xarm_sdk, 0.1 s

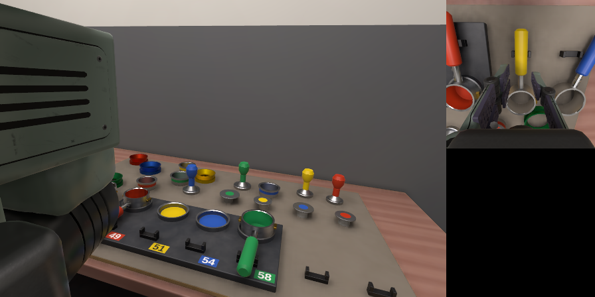R 486 244 82, -10 0 -100, -1 100 0, 35. Base. Camera 78 -225 336, 92 27 -27, 30 -95 6
arm.set_servo_cartesian([485.6, 244.0, 82.1, 179.8, -5.5, -179.2])
arm.set_gripper_position(248)
base.move(0.0, 0.0, 0.0)

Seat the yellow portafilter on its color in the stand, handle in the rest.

arm.set_servo_cartesian([485.7, 243.9, 72.9, 179.8, -5.5, -179.2])
base.move(-0.2, 0.0, 0.0)
